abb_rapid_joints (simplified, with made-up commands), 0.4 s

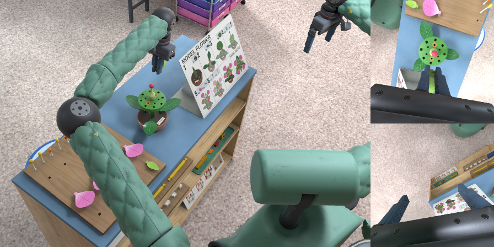R joints 37 102 -11 112 -71 110 -160, 494 -652 428, 0 0 -100, 0 100 0, 110. L joints 105 5 -96 72 105 -100 -4, 826 -161 295, -6 17 -98, 94 34 0, 12. Torso joints 616. Camera -77 450 1293, 48 -42 -77, -60 -80 5
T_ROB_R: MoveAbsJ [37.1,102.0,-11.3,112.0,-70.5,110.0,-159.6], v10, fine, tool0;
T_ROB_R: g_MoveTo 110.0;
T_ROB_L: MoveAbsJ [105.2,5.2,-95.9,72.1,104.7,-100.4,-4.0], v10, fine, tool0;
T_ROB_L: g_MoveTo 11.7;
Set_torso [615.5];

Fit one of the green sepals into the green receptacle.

T_ROB_R: MoveAbsJ [37.4,102.1,-11.7,112.1,-70.4,109.8,-159.6], v10, fine, tool0;
T_ROB_L: MoveAbsJ [101.0,4.8,-98.3,72.8,101.8,-95.7,-2.1], v200, fine, tool0;
T_ROB_L: g_MoveTo 0.0;
